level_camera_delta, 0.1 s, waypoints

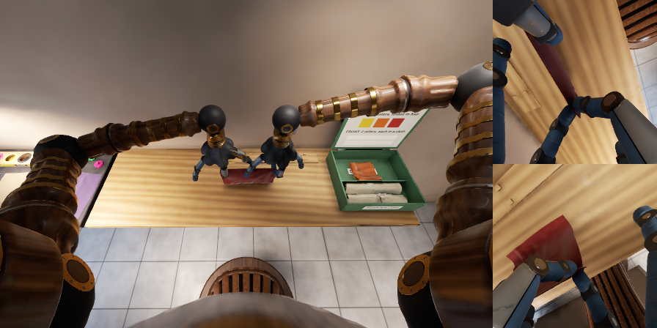R 117 669 416, 0 100 0, 17 0 -98, 0, tips 0 -10 176, 115 0 177, 0 9 175, -115 0 177. L -98 669 417, 1 100 1, 34 0 -94, 0, tips 0 10 176, 121 0 175, 1 -9 176, -116 0 177. Base. Head 0 56. Camera 870, 0 83 55, 100 0 0

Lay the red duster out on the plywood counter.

R500510481500501500500t500513491i500500500m500481486r499500499 L499510481500500500500t500485490i500500500m499522484r500500500 B500500500 E502499
